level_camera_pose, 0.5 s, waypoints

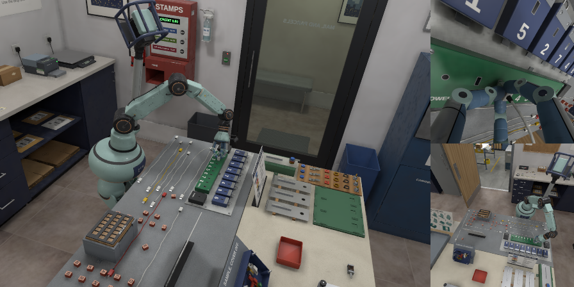R 109 1083 1599, -9 86 -51, -31 -51 -80, 5, tips 0 -5 142, 12 3 144, -13 4 145. Base. Camera 2023, 4 53 85, 100 -8 0
R527771650491586449469449420005t500500500i500500500m500500500 B500500500

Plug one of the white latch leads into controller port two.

R527771650491586449469449420011t500496500i504502501m496502501
